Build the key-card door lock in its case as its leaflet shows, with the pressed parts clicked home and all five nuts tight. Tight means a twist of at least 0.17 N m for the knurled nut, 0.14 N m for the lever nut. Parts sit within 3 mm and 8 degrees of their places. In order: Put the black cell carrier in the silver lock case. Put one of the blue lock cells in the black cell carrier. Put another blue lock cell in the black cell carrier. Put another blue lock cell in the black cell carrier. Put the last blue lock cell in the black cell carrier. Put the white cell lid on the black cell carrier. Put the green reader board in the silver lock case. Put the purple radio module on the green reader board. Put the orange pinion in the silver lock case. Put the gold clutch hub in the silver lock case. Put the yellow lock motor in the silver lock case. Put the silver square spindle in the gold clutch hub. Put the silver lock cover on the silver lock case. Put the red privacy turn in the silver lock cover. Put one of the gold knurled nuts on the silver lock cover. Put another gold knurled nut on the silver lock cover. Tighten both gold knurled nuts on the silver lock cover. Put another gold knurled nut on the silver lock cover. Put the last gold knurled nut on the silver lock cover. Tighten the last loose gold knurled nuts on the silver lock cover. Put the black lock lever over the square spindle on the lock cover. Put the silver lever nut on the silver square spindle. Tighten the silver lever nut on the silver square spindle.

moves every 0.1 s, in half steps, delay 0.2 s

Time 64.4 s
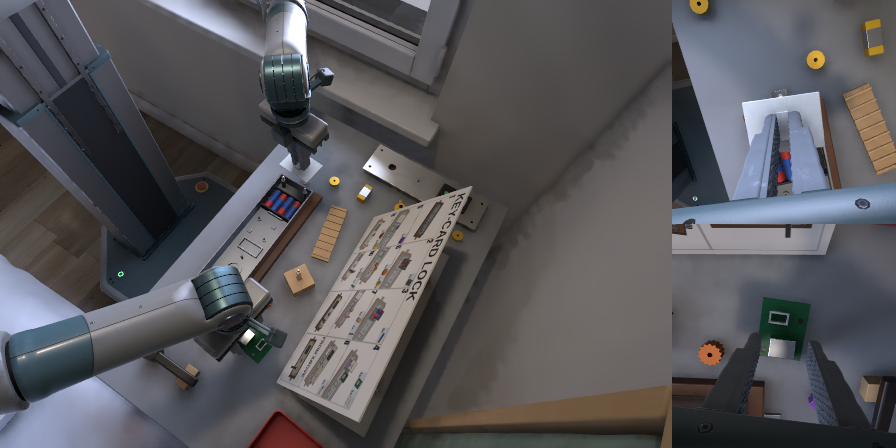C563 R468704291500600500439500421046e394609260 L489685379507599510581500441011e476636455

L480564477497496499500e475510485
L492546495
hold
hold
hold
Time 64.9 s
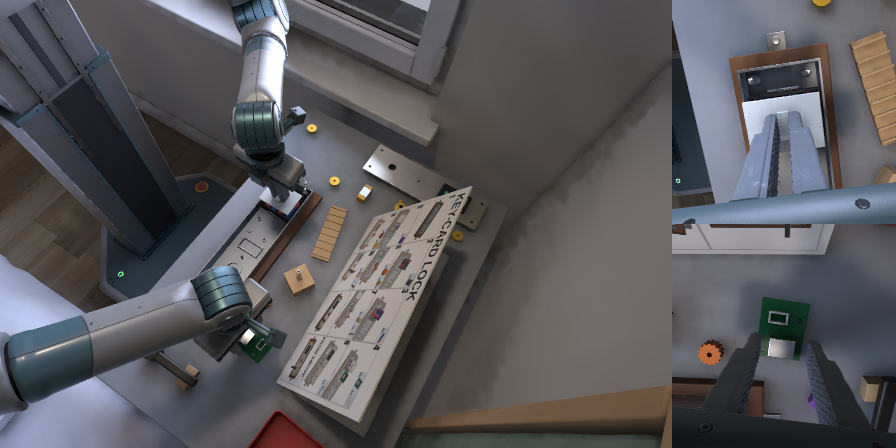C563 R468704291500600500439500421046e394609260 L480695367506599511585500447011e468640444

hold
L503506505
L507512508
L507512508
L502508503
L499508503
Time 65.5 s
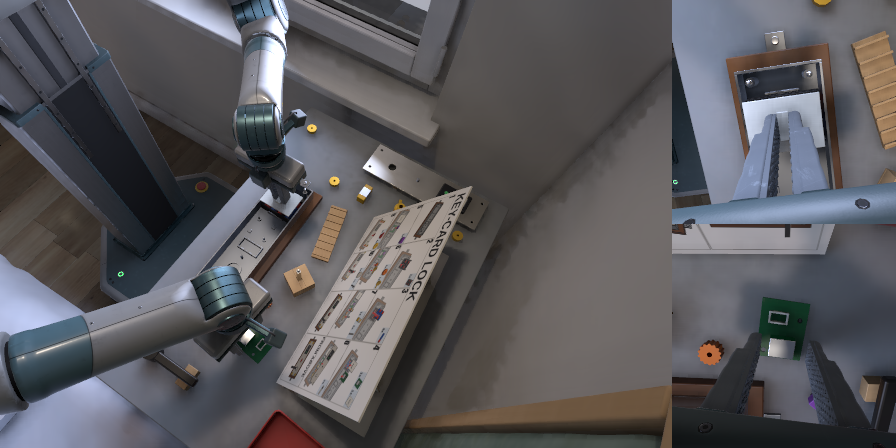C563 R467704291500600500439500421046e394609260 L481697368507599510585500447011e468640445

L498512501
L498510501
hold
hold
hold
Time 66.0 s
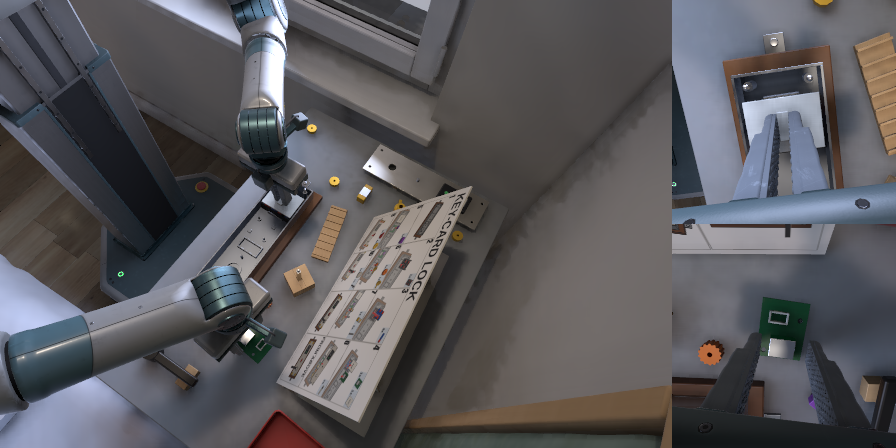C563 R468704291500600500439500421046e394609260 L481700368507599510585500447011e468640445

L501510502
L499518503
L499518503
hold
hold
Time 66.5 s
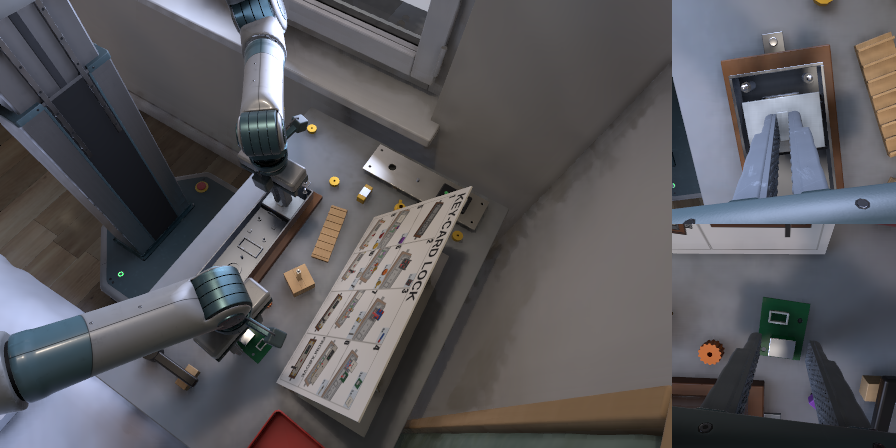C563 R467704291500600500439500421046e394609260 L481701368507599511585500447011e468640445

hold
L499508503
L499502503
L500496504
L500492504
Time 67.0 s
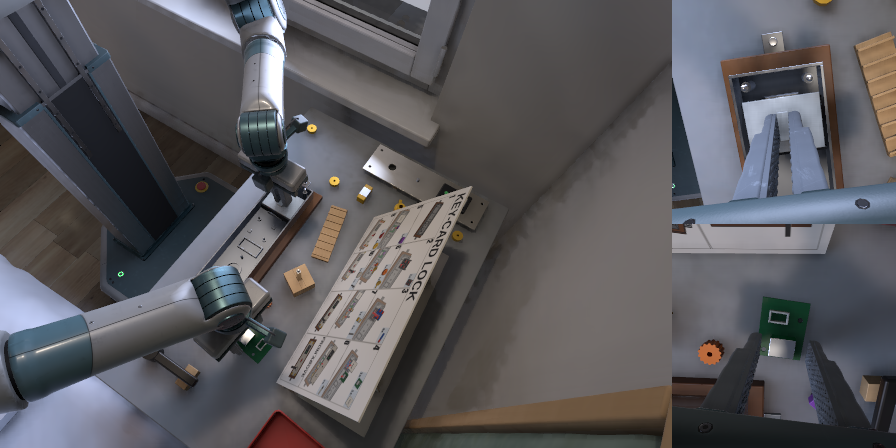C563 R467704291500600500439500421046e394609261 L481701368507599511585500447011e468640445

L500490504
hold
hold
L498498501
hold
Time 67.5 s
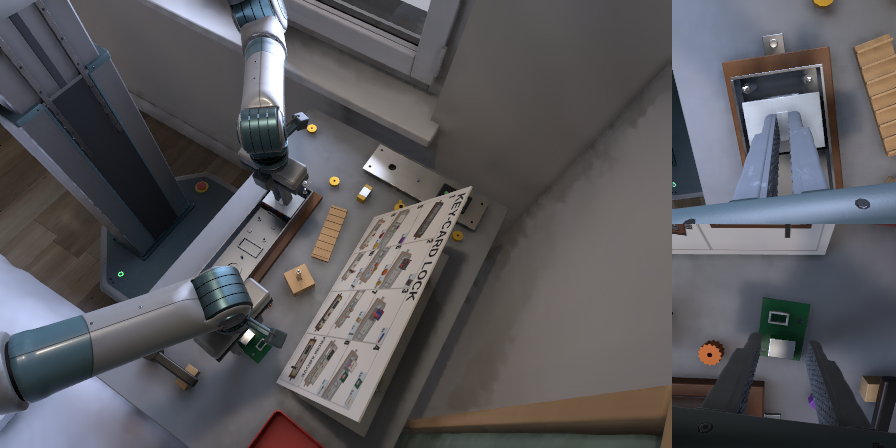C563 R468704291500600500439500421046e394609260 L481700368507599510585500447011e468640445

L498498501
L498492501
L498486501
L498486501e511496496
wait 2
L499498503
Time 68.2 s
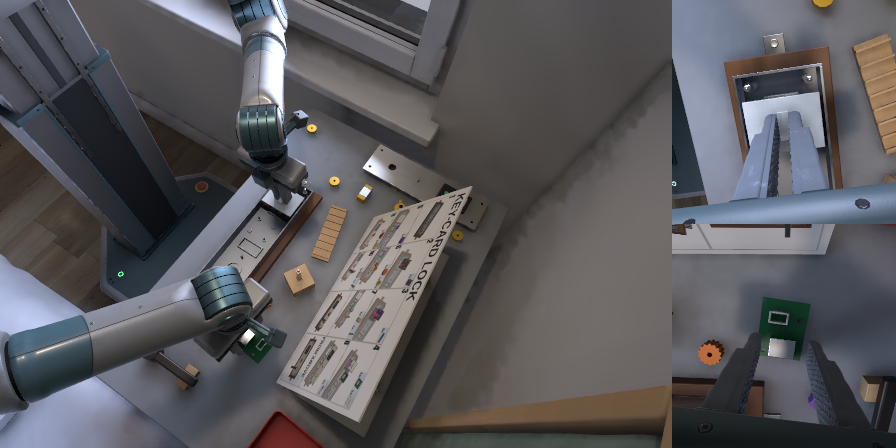C563 R468704291500600500439500421046e394609260 L481698368507599510585500447011e468640445

hold
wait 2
L499500498500498500500
L497500495500496500500
hold
L498500497
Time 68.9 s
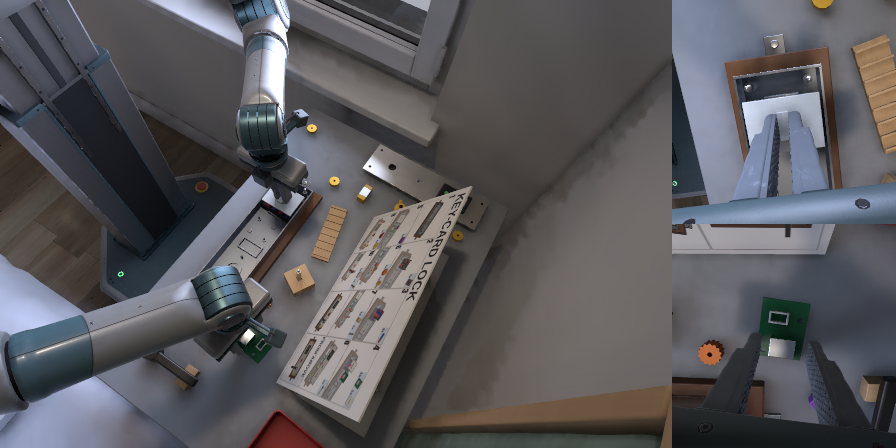C563 R468704291500600500439500421046e394609260 L481698368507599510585500447011e469640445

L500508500
L499512503
L499512503
hold
hold
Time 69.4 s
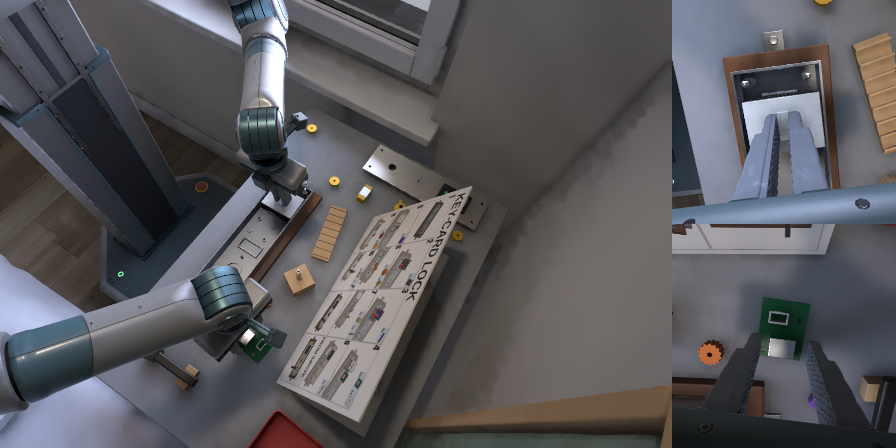C563 R468704291500600500439500421046e394609260 L481699367506599511586500448011e468640444

hold
L498498501
hold
L498504501
L498510501
L498516501
L499520503
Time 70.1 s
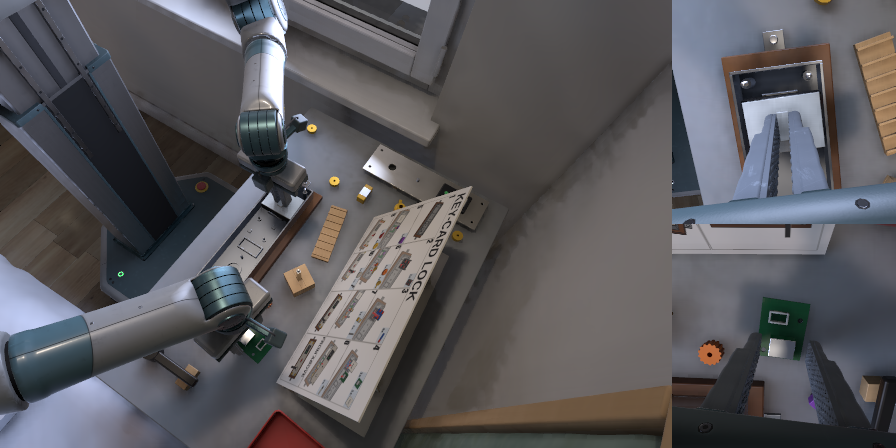C563 R468704291500600500439500421046e394609260 L481700367506599510586500448011e468640444

L498520501
hold
hold
L499512503
L499504503
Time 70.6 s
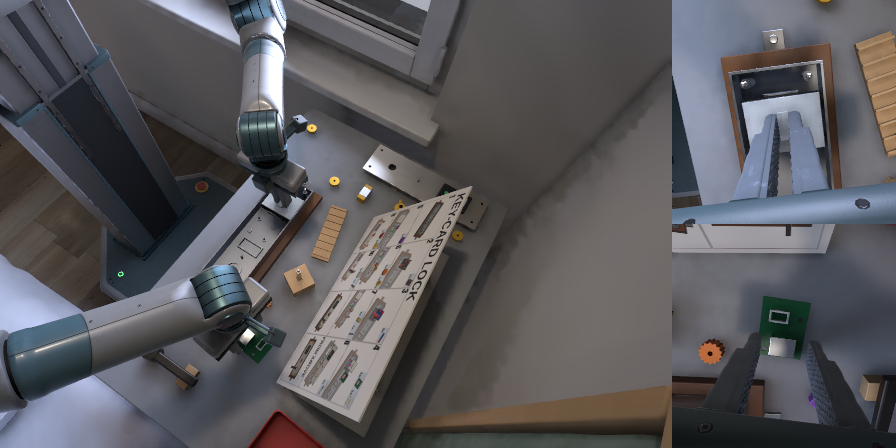C563 R467704292500600500439500421046e394609261 L481701367506599511586500448011e468640444

L500498504
L500492504
L500490504
hold
L499494503
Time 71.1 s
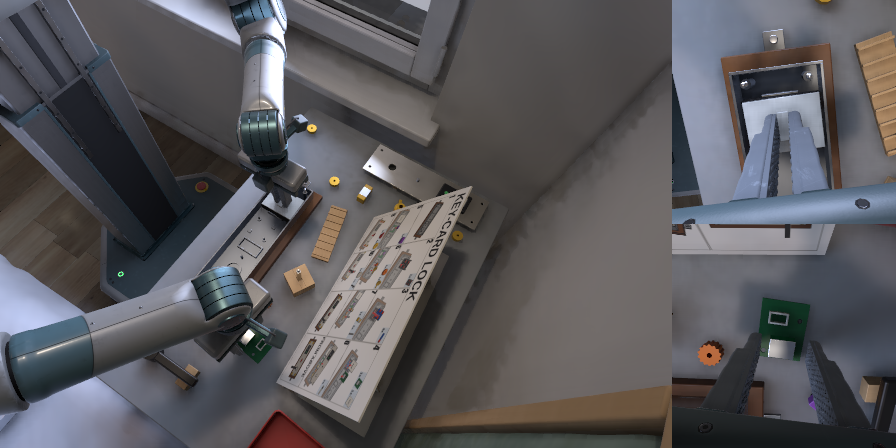C563 R468704291500600500439500421046e394609260 L481700367506599510586500448011e467641445

hold
hold
R500522504500500500496 L498504501
R500542507 L498510501
R499544505
R499526503 L498504501500500500514
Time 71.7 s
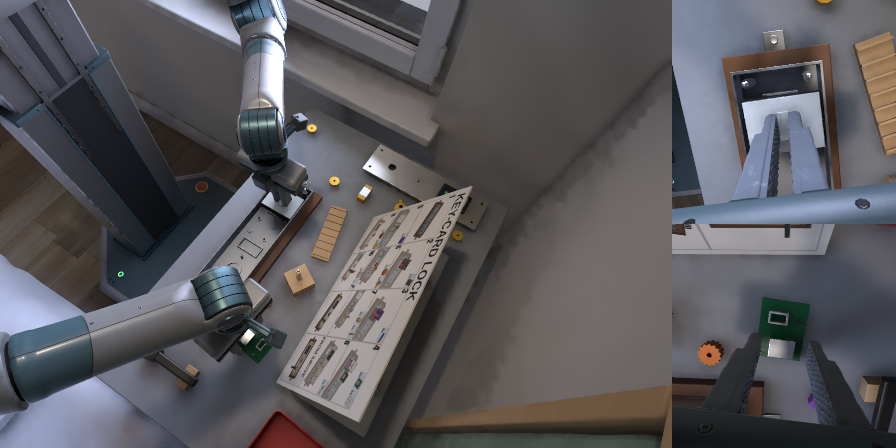C563 R468705291500600500439500421044e394609261 L481700367506599510586500448011e467641445

L498502501500500500507
hold
L499502503
R499500503500498500478
L499500503
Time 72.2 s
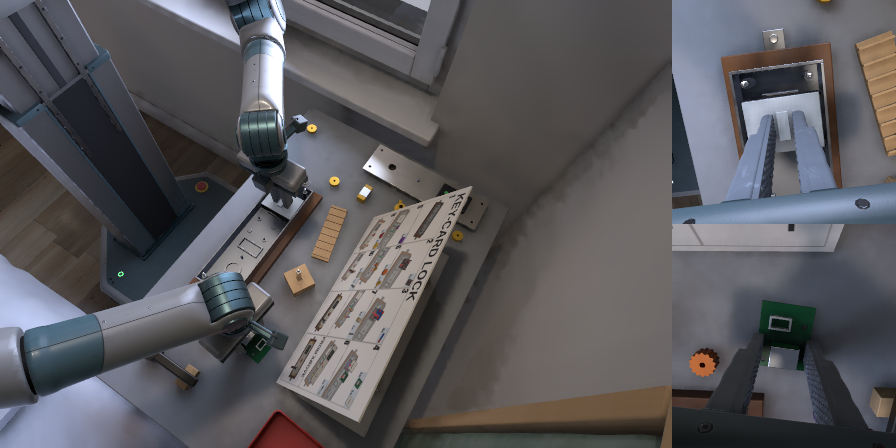C563 R468711292499600500439500421042e395612263 L481701367506599510586500448018e467641444

L501492502500504500500
L513472502500518500504
R499494503500500500491 L532452500500536500505e558478503
R499468514 L560454499500566500500e590460512
R499440533 L583468500500592500504e612444520
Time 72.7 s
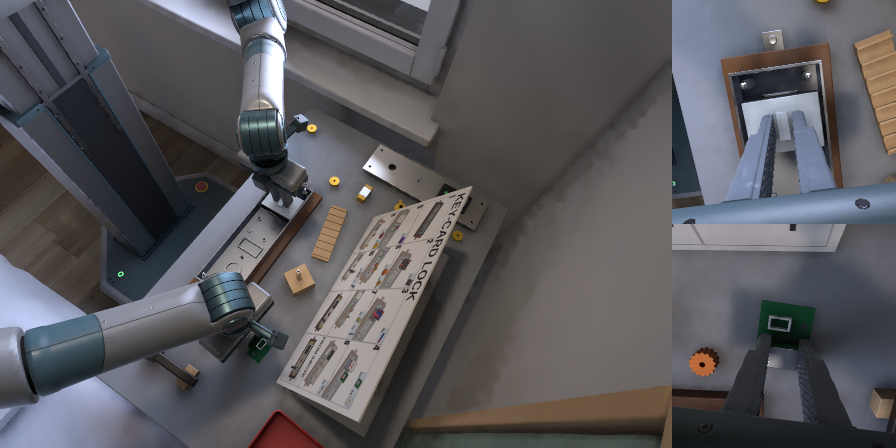C563 R468711292500600500439500420027e395612263 L481699367507599510584500446018e468640445

R500424574500498500500 L597482503500610500500e618434528
R499424612500494500500 L602488503501616502503e615428530
R499432640500494500500 L602490500501618502500e608424529
R499442652500494500500 L602490500498618501504e598420528
R500460658500492500500 L599492499498618501500
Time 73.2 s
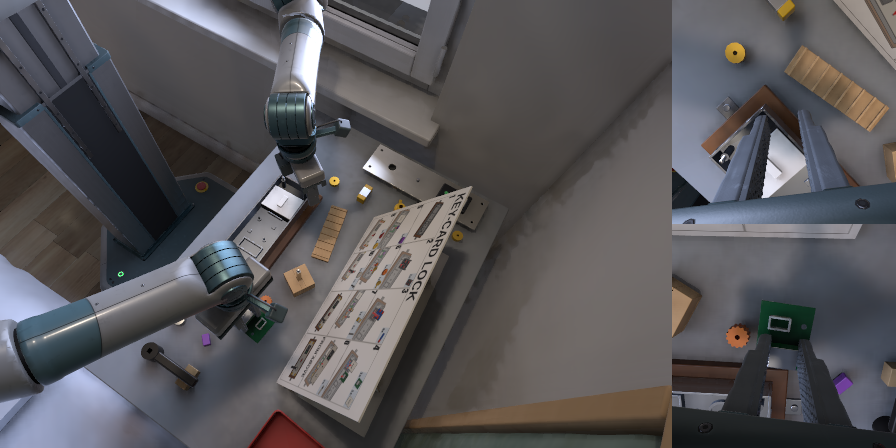C563 R468700303500600500440500420027e396611263 L499693367512599504532500405030e490629449

R499478661500492500500e560542583 L599494499498618501503
R497498657500492500500e557548592 L597496499500616500500
R497514648501494502500e550546596 L595498500500614500504
R496530611 L591498500500610500500
R498544571502496499500 L588498499498608501503e555432491
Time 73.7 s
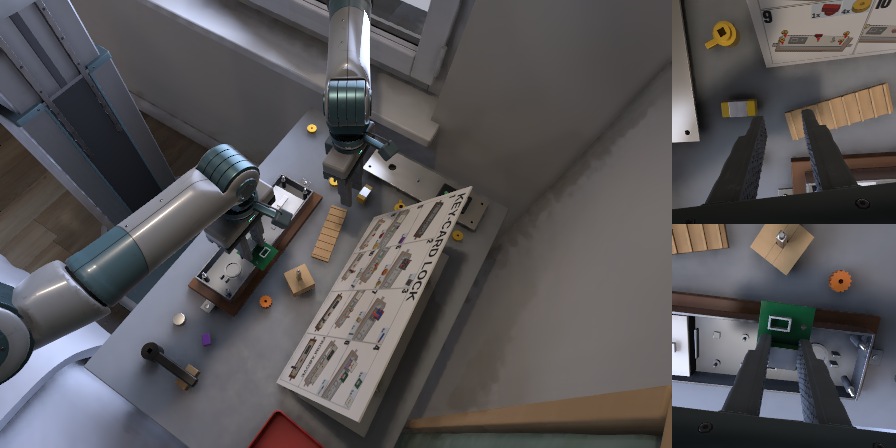C563 R468692337500600500445500416027e408618277 L521692366510599494446500416037e509612454

R497540534 L583500500498604501500e553432480
R498524513 L582502501499602498500e546440471
R498508504 L573512501499590498500
L557530501499570498500
L535538500499546498500
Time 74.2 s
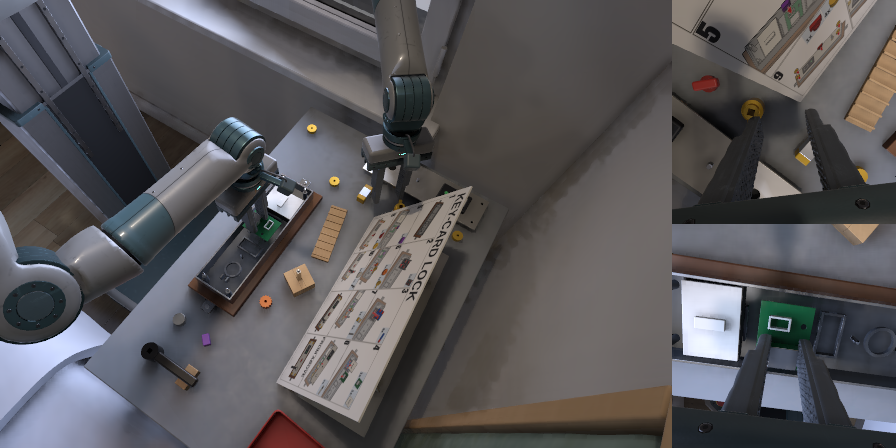C563 R468700352500600500447500415027e412624289 L541693366501599488402499482044e521597452

L516528500499524498504
L504512500
L498502501502502499497
hold
hold
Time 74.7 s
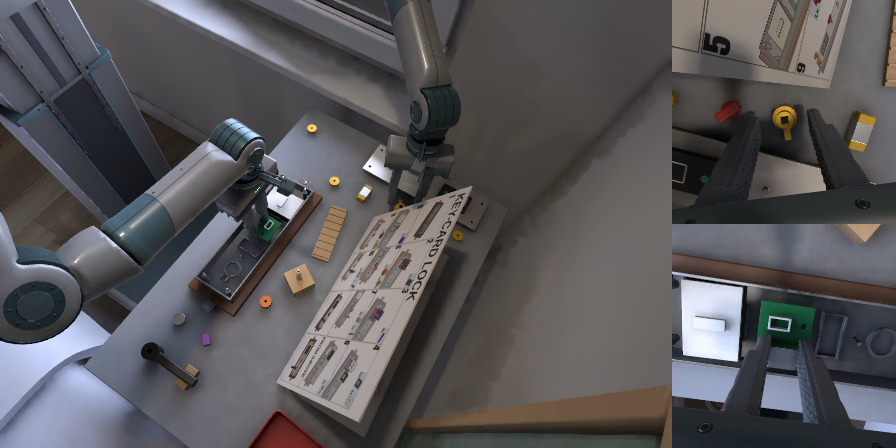C563 R468700352500600500447500415027e412624289 L549699367498599488401500516048e522596447

hold
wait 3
L496496498
hold
hold
hold
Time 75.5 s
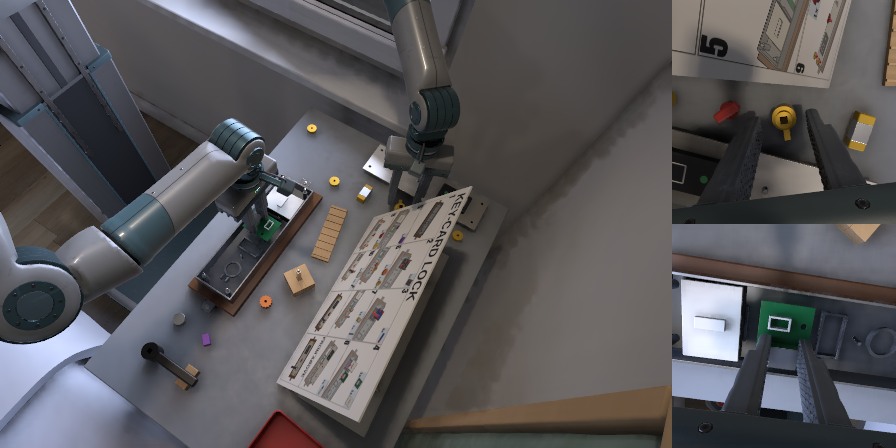C563 R468700352500600500447500415027e412624289 L549699367498599489401500516045e522596447

R501506497
R501512495
R500512496
R499508498
R497506499
R497508499
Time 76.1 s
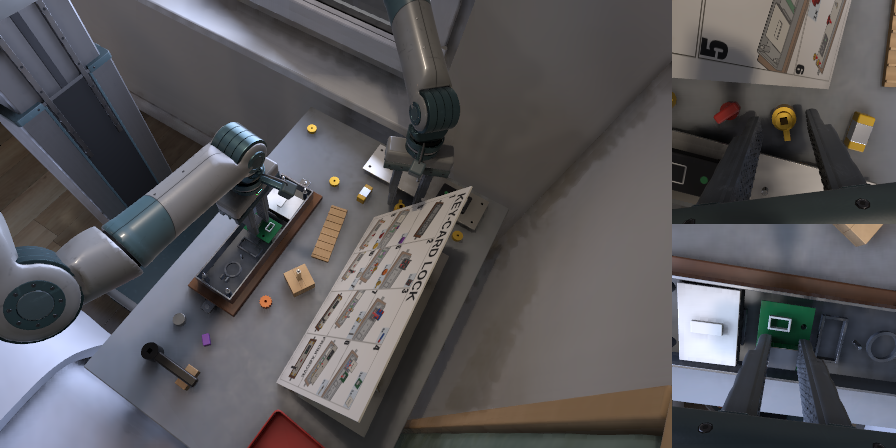C563 R468702352500600501447500415027e412624289 L549699366498599489401500516045e522596447

R497510499
R500510500
R500506500
hold
R497500499
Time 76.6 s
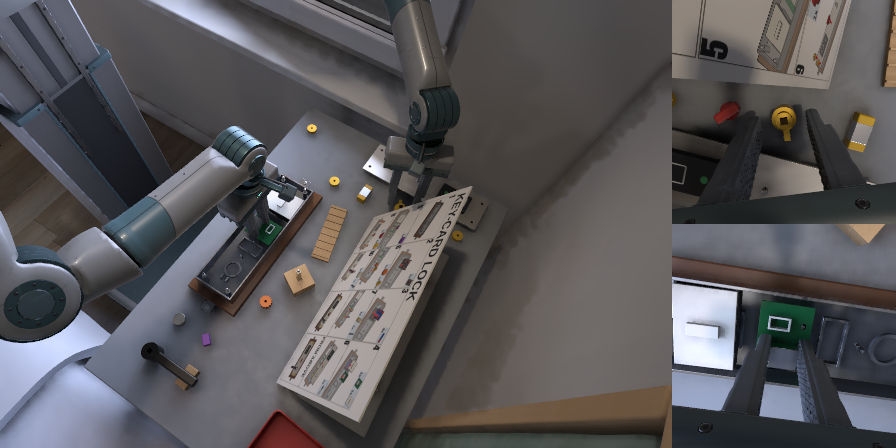C563 R468704352500600500447500415027e411625290 L549699366498599489401500516045e522596447

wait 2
R497502499
R497504499
hold
R498500501500502500514
R498500501500502500507
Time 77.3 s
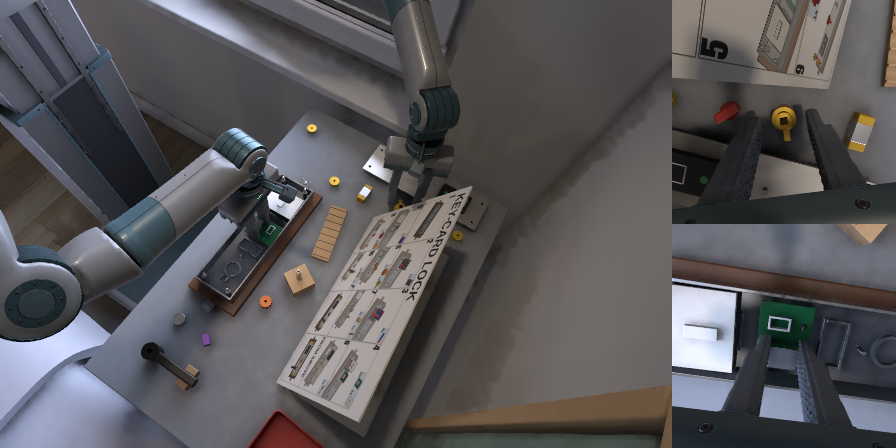C563 R468705352500600500447500415027e411625290 L549699366498599489401500516045e522596447

hold
hold
hold
R496496498
R496488498
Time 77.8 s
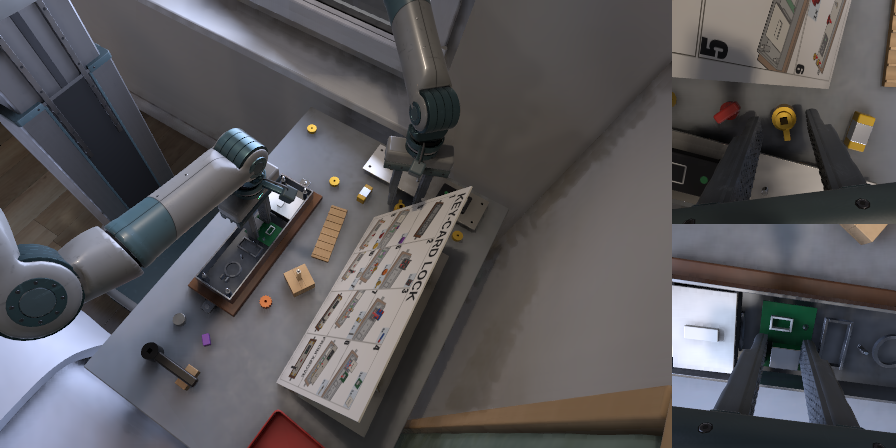C563 R468705352500600500447500416034e411625290 L549699366498599489401500516045e522596447

R499462498
R497434495500496500500
R487422466500486500500e502470452
R473426430500472500505e485458423
R461452391500458500500e463446399
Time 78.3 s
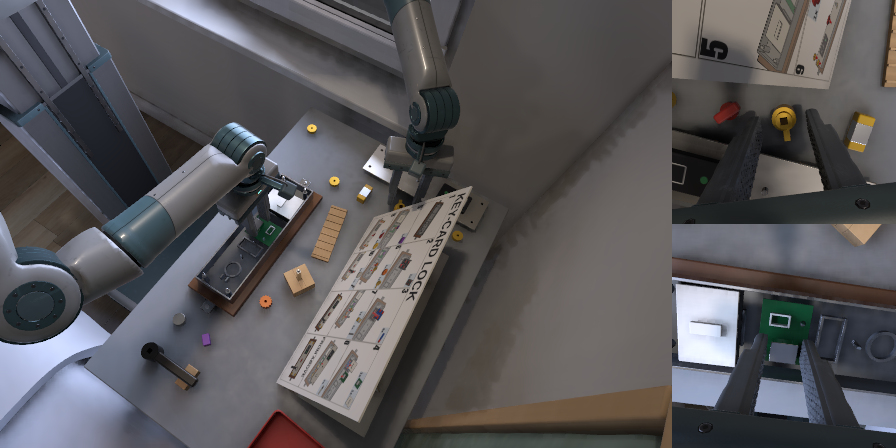C563 R468700352500600500447500415034e412624288 L549699366498599489401500516045e522596447

R453478370500448500500e447436387
R448498357500442500500e434430388
R447506355500440500500e429428396
R445514356501440502500e426428406
R445520356498442501500
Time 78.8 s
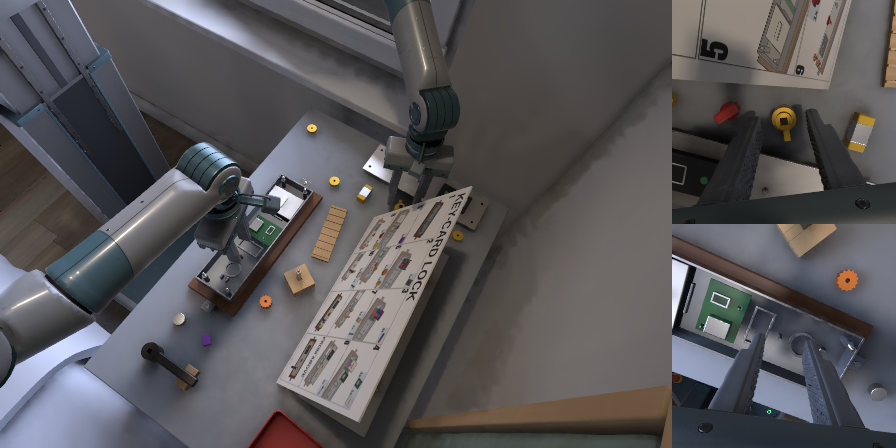C563 R462691333501600500471500404039e403612267 L549699366498599489401500516045e522597447

R449526358500444500500
R453532370500448500500
R464542403500460500500
R477550442500476500500
R489538474498488501500
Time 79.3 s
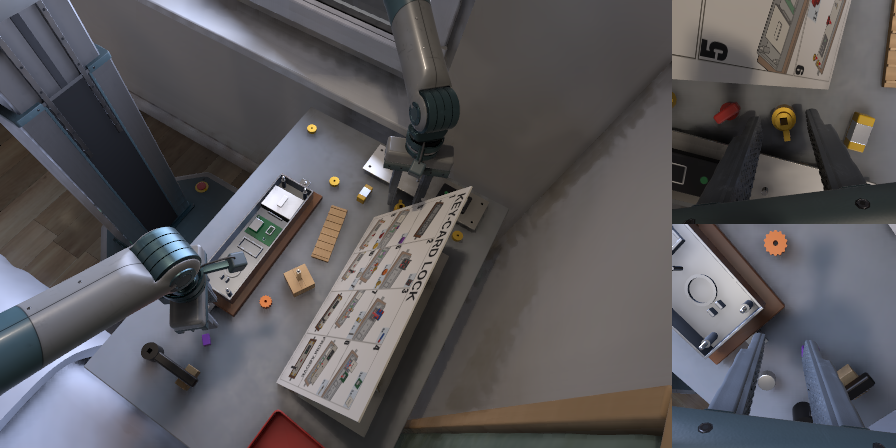C563 R451695301500600500515500401039e387597250 L548699366498599489401500516045e522597447

hold
R500504500
hold
hold
hold
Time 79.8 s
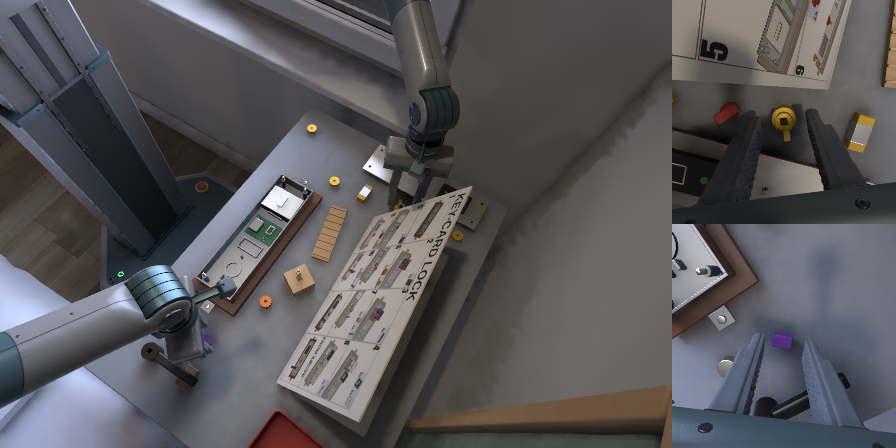C563 R447703291499600500530500405039e384596248 L548699366498599489401500516045e522597447

hold
R499498503
hold
R499498503
R499498503
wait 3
R498522501500500500497
R498540504500500500507
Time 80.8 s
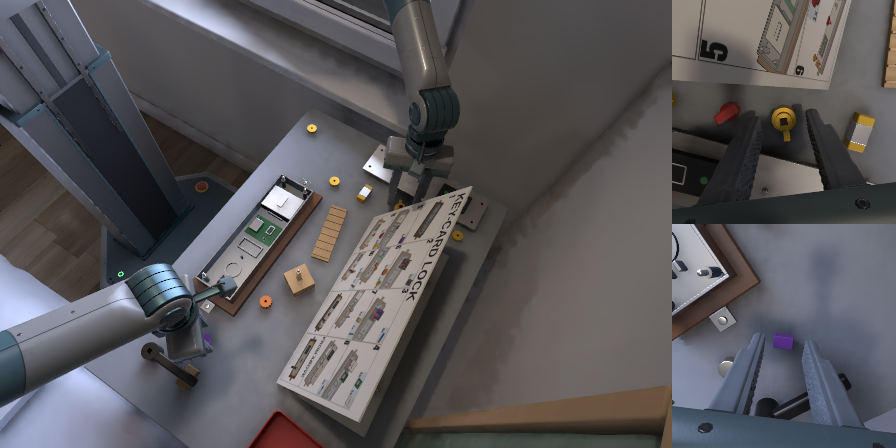C563 R447703291499600500530500405039e384597249 L548699366498599489401500516045e522597447

R497542502
R497526502
hold
R498502501499500498478
hold
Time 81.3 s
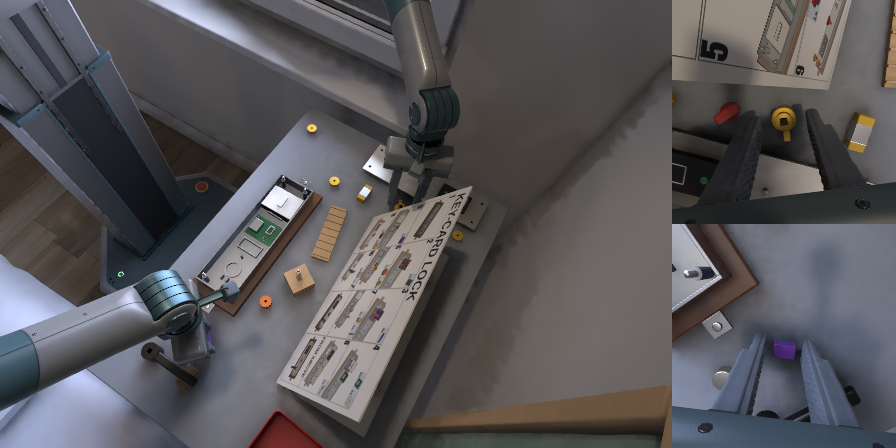C563 R447709291499600500530500405036e385600251 L548699366498599489401500516045e522597447

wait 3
R498498501500500500491
R499494503
R503470510500504500500
R510442524500510500500
R525424555500522500500
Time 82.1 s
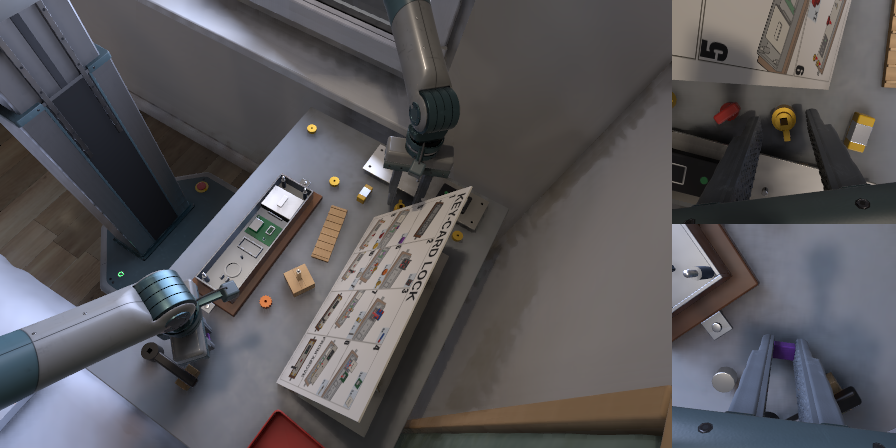C563 R447709291500600500530500405021e385600251 L548699366498599489401500516045e522597447

R538420584500536500500
R549422610500544500500
R553428622500548500500
R557442629501552502500
R558462633501554502500e584556583
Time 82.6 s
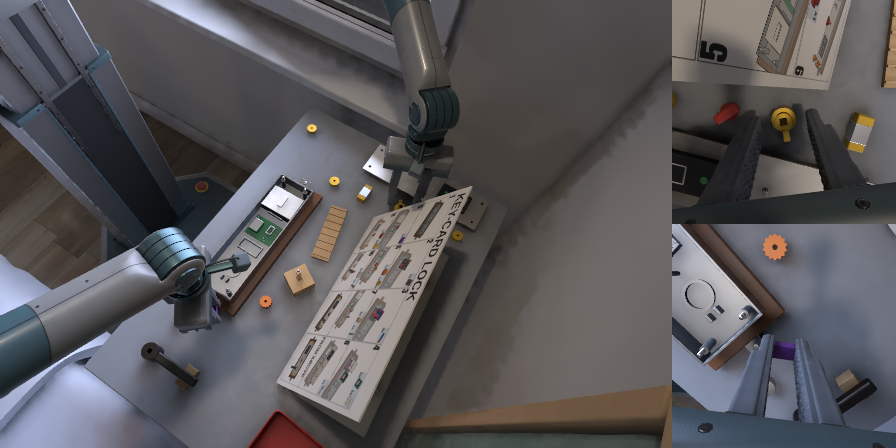C563 R452697302500600500515500401021e391600253 L548699366498599489401500516045e522597447

R559486635500556500500e582566600
R559508635499556498500e575568611
R557526631499554498500e567566618
R552538620499550498500e555558616
R538548589501538497500e533546592
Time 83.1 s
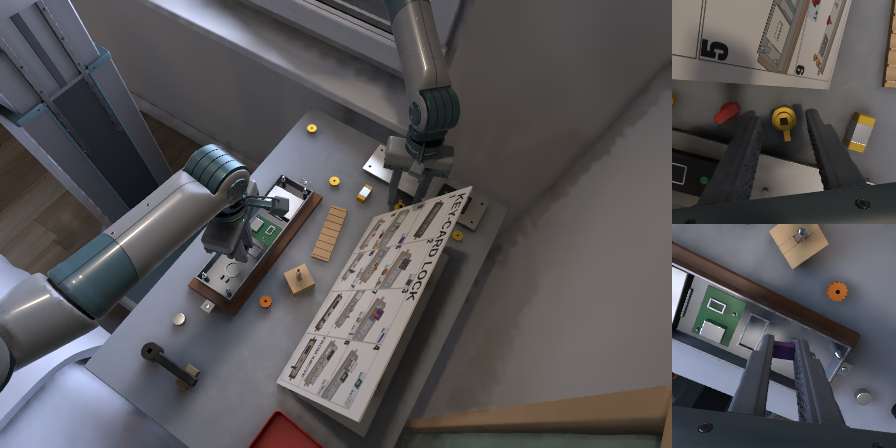C563 R466688333499600500471500404021e409612271 L548699366498599489401500516045e522597447

R522552552501522497500e513532562
R508540521
hold
hold
hold
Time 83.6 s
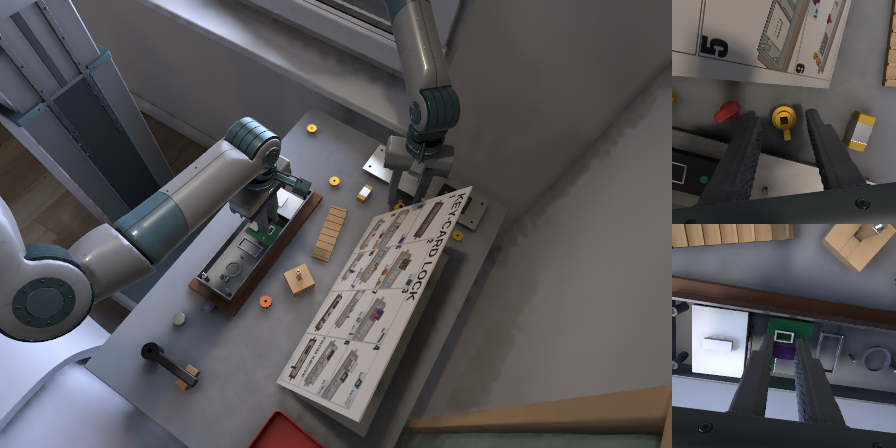C563 R474698350499600500447499415021e416622289 L549699367498599489401500516045e522596447

hold
hold
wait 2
R498498497
hold
hold
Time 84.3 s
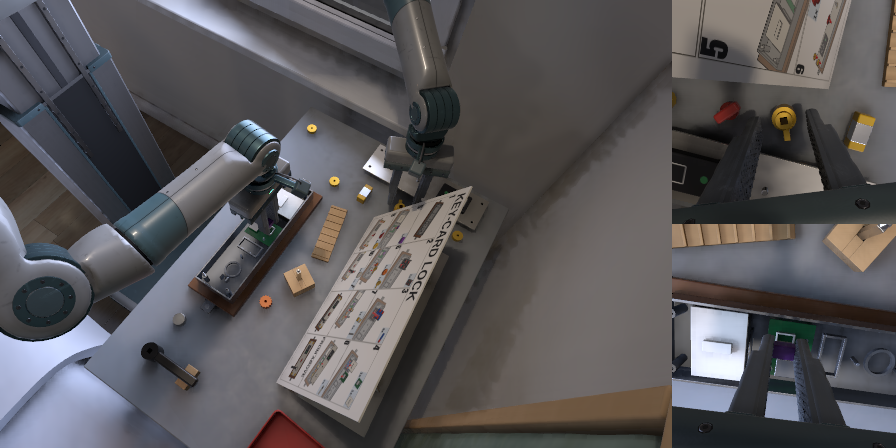C563 R474699351500600500448500415021e416622289 L549699366498599489401500516045e522596447

hold
R500506500500502500500
R500512500
R500512500
hold
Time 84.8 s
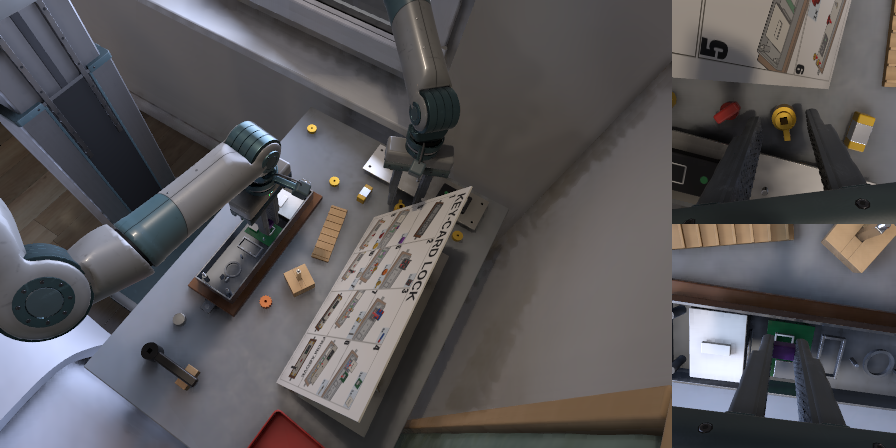C563 R474699350500600500447500415021e416622289 L549699366498599489401500516045e522596447

R497508499
R497512499
hold
hold
hold
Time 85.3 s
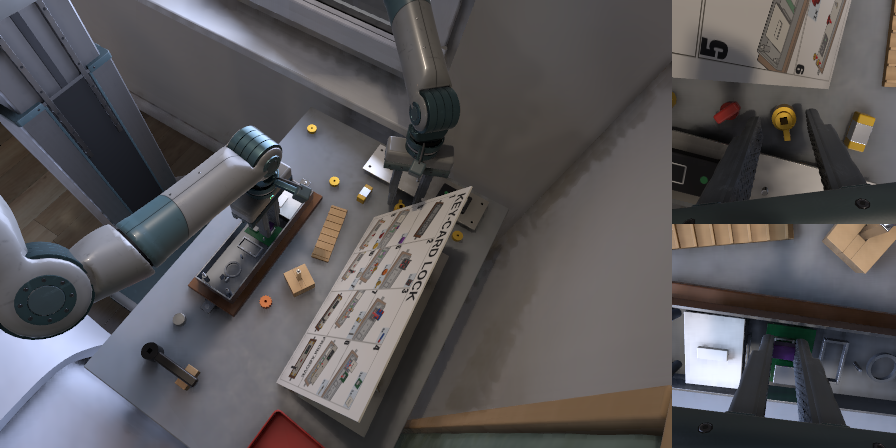C563 R475702350500600500447500415021e416623290 L549699366498599489401500516045e522596447

hold
R497508499
R497514499
R498512501
hold
hold
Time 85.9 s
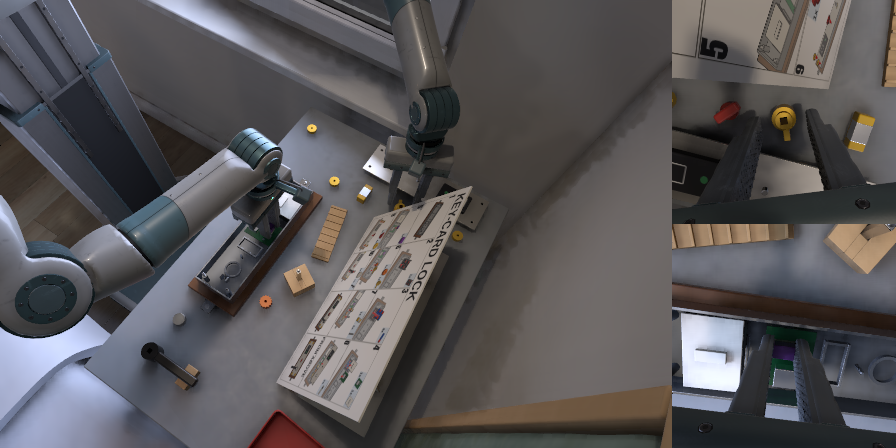C563 R475703350500600500447500415021e416623290 L548699366498599489401500516045e522596447

hold
R498500501
R497490499
R497488499
hold
hold
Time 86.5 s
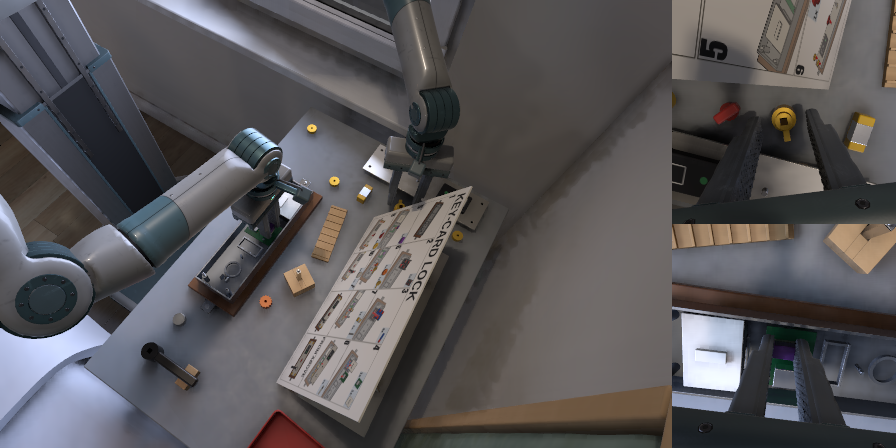C563 R475703350500600500447500415021e416623290 L549699366498599489401500516045e522597446

hold
hold
R498504501
R498510501
hold
R497504499500500500514
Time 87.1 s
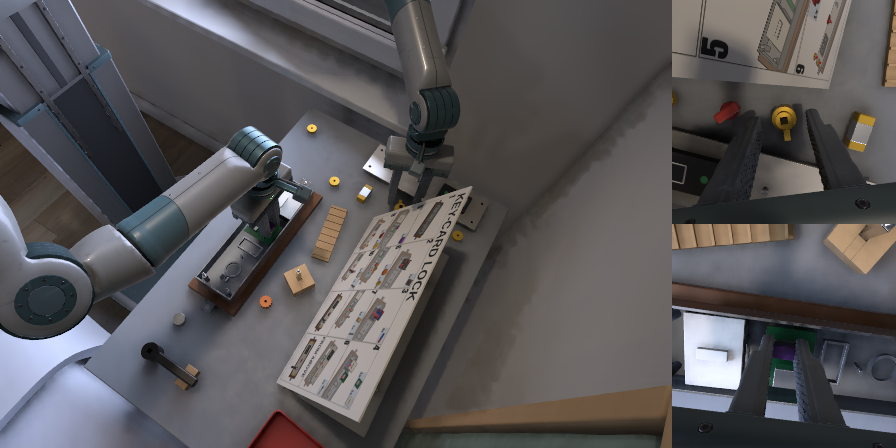C563 R475702350500600500447500415021e416623290 L549699366498599489401500516045e522596447

R497500499500500500507
hold
R498496501
R497488499
R498462497500502500500
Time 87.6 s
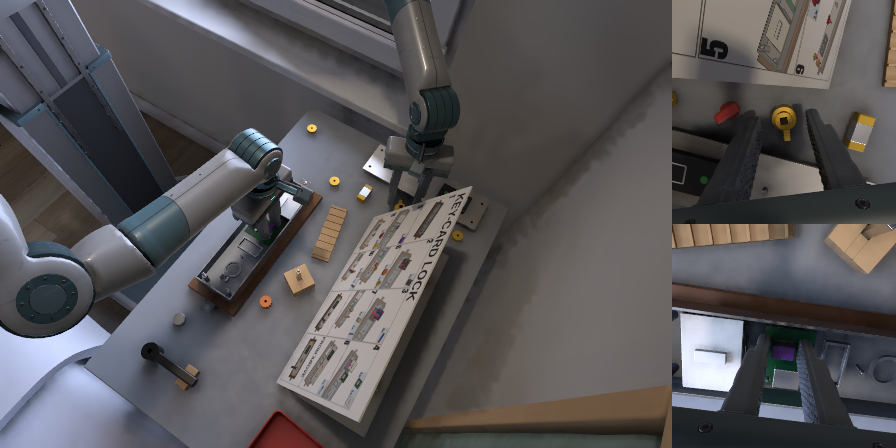C563 R475703350500600500447500415028e416623290 L549699366498599489401500516045e522596447

R498438485500512500505e499488479
R499436447500540500500e479492464
R498452406500572500504e453496451
R497480372500596500500e433502449
R495504357500606500504e425506456
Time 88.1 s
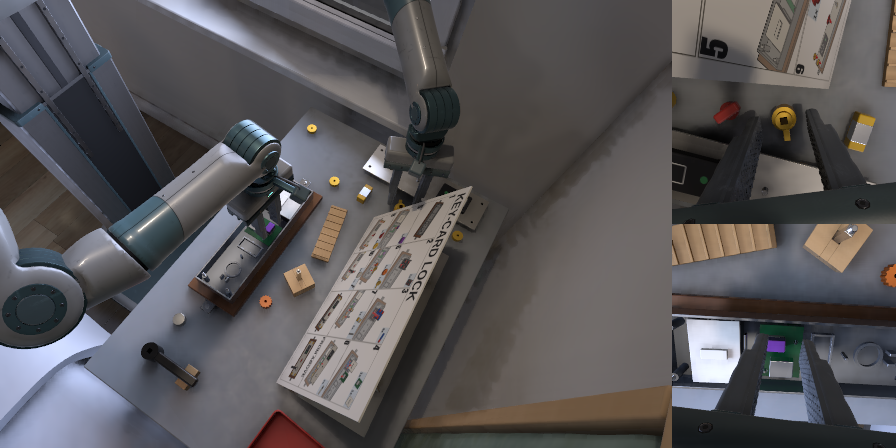C563 R475694345500600500436500423037e415621287 L549699367498599488401500516045e522596447

R495526357500608500500e428510468
R496542368500600500500e437512479
R498552402500574500500
R498556441497544499500
R497540476497520499500
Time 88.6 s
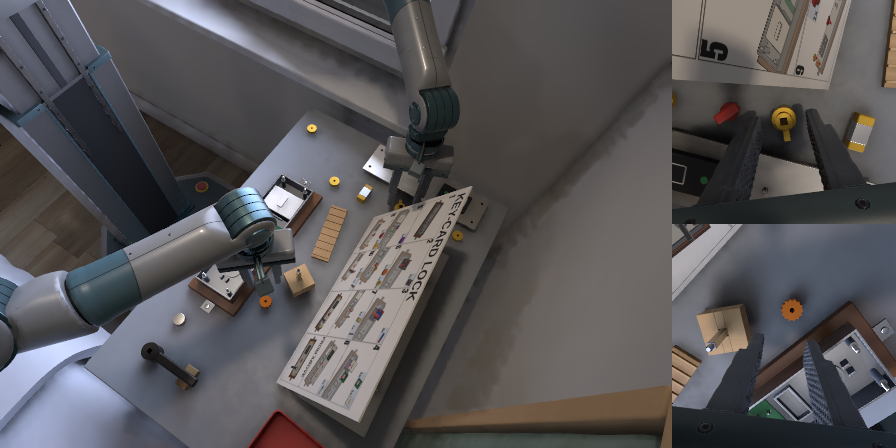C563 R474698316499600501401499490041e400623278 L548699366498599489401500516045e522596447

R498520492
hold
hold
hold
R498522501500500500503
R499542503
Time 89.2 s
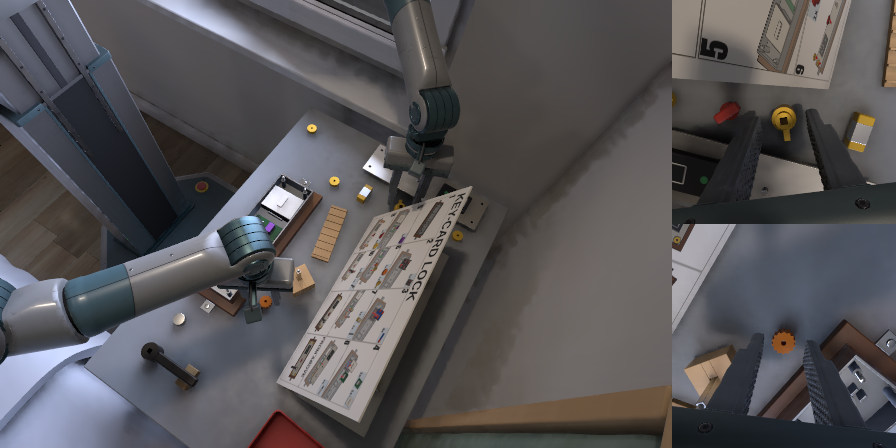C563 R474704311499600500400499504041e397624279 L548699366498599489401500516045e522597447

R499542503500500500495
R500526500
hold
R497502499499500498477
hold
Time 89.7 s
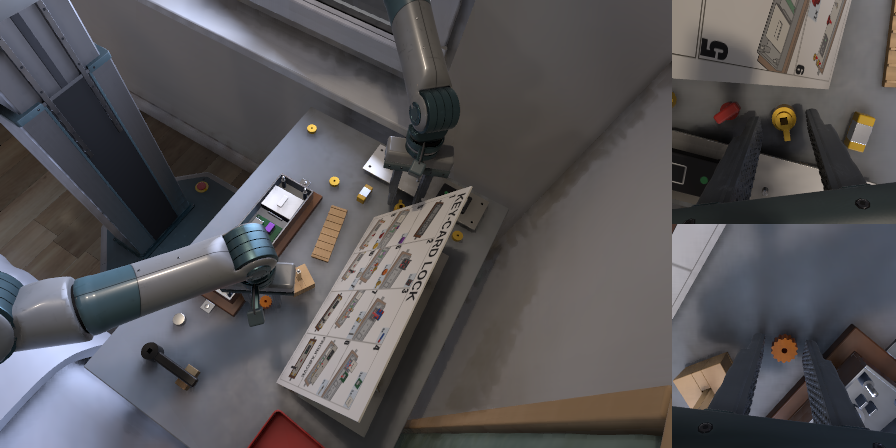C563 R474711311499600500400499504039e397626281 L549699366498599489401500516045e522597447

hold
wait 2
R498498501500500500490
R498494501
R498464501
R498432504502502499500
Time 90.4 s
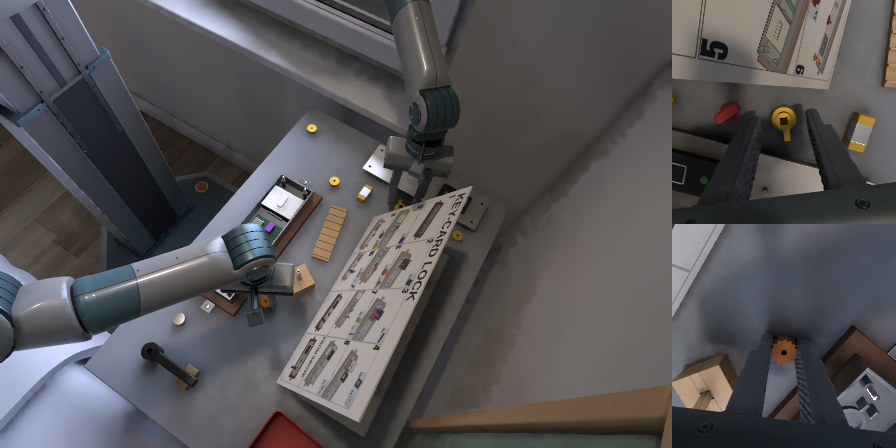C563 R474711311500600500400500504024e397626281 L549699366498599489401500516045e522597447

R484412524502516499500e491496489
R466414553501534502500e481512511
R441440593501558502500e467540547
R427472617498574501500e459556573
R431510608498568501500e467546561
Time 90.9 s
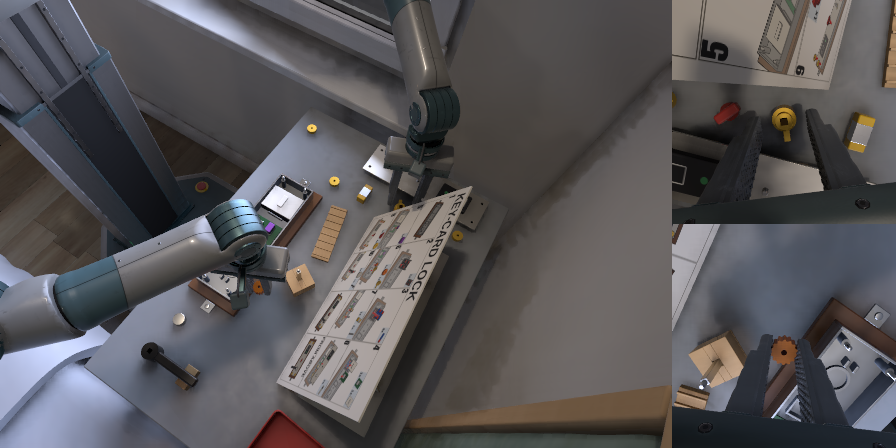C563 R471697316500600500401500516024e395625279 L549699366498599489401500516045e522597447

R451532578500548500500e484522532
R473530541501526502500e498504508
hold
hold
hold
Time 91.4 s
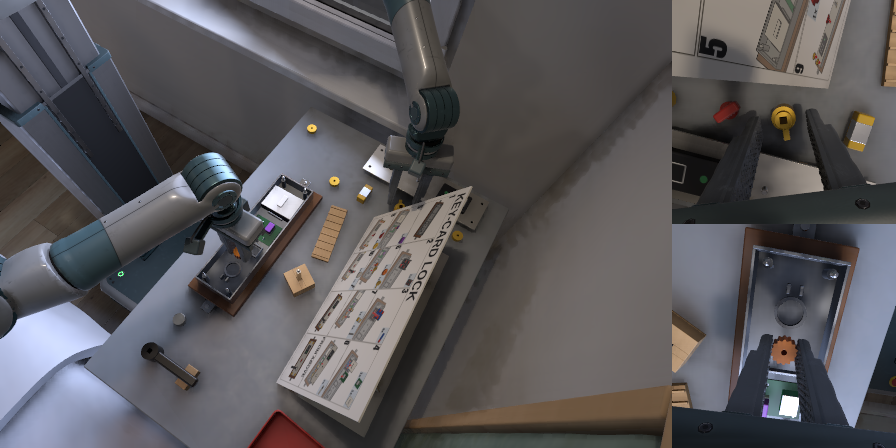C563 R460699334500600500415500552024e389633289 L549699367498599489401500516045e522597447

hold
hold
hold
R497506499
R498514501
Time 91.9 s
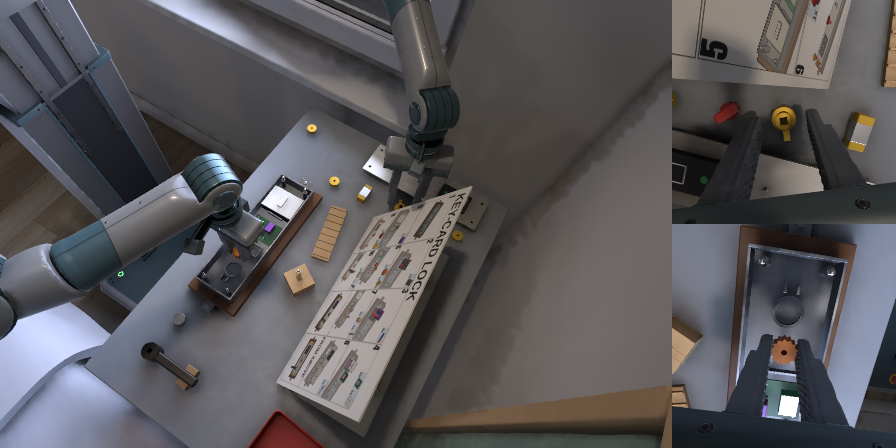C563 R460699334499600500415499553024e389633289 L548699366498599489401500516045e522596447

R498516501
R498514501
R498512501
R497512499
hold
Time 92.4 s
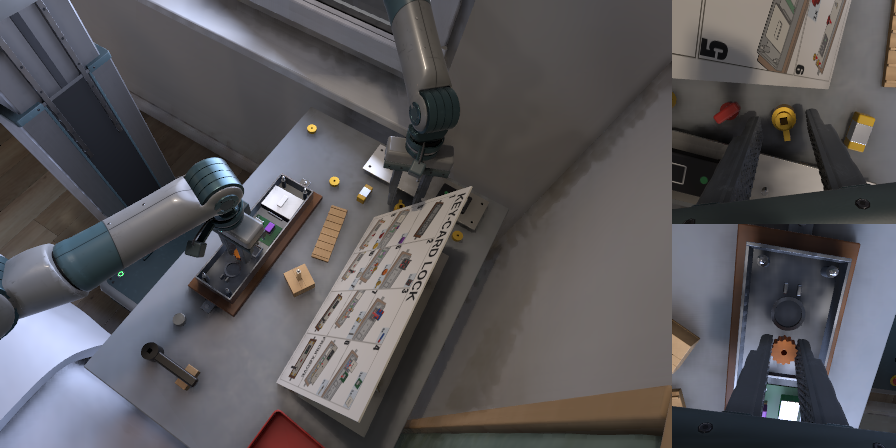C563 R460702334499600500415499553024e389633289 L549699366498599489401500516045e522597447

hold
hold
hold
R498510501 L498516501500502500497
R498518501 L499534503500504500507
R498518501 L499548503
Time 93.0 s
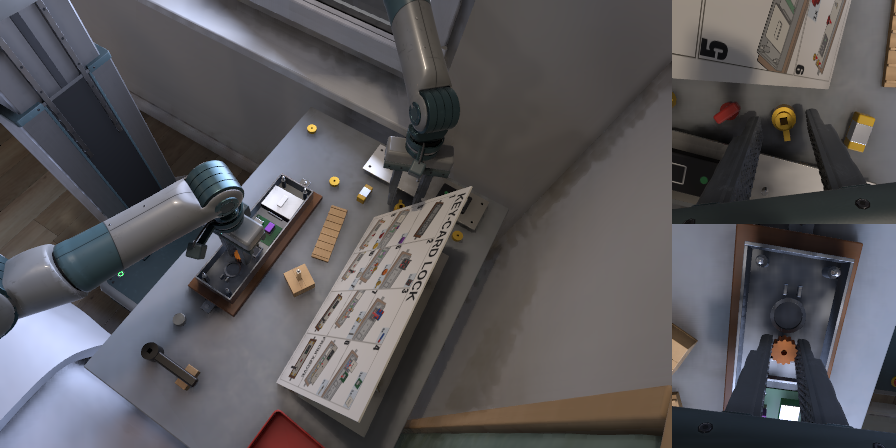C563 R460704334499600500415499553024e388633289 L548699366498599489401500516045e522597447

R498508501499500498514 L498546501
R498502501499500498507 L498534501499500498500
L499518498
R499496498
R499488498 L498502501500500500478
